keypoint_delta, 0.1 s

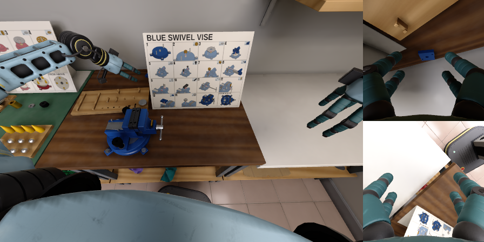R 407 275 201, 0 100 0, -72 0 -69, 96, tips 19 -56 131, 19 56 131, -19 56 131, -19 -57 131. L -246 354 517, 35 79 51, -82 -1 57, 67, tips 19 42 131, 19 -42 131, -19 -42 131, -19 42 131. Base. Camera 455, 0 83 56, 100 0 0

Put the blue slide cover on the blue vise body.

R500500500503500503497500497t500500500i500501500m500500500r500500500 L531521550484493510501492520t500500500i500500500m500500500r500501500 B500500500
